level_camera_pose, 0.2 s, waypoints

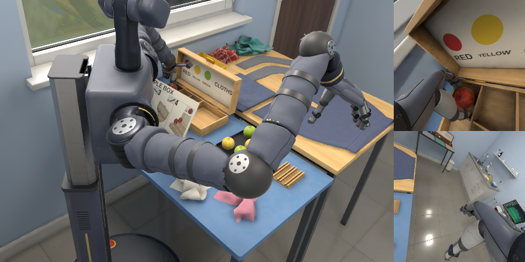R 381 525 777, 0 100 0, 100 0 9, 96, tips 15 -12 123, 21 106 124, 4 106 125, -13 107 122, -28 104 102. L -57 1002 1712, 0 100 0, -5 0 -100, 59, tips 15 -9 125, 24 -83 126, 6 -84 126, -10 -43 56, -22 -42 51. Base. Camera 1061, 4 60 80, 100 -7 0
R595631444500600500600500509096t500500500i500500500m500500500r500500500l500500500 L486751678500600500495500400059t500500500i500500500m500500500r500500500l500500500 B500500500

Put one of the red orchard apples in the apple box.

L486747678500600500495500400060m499499500r500501501l500501501
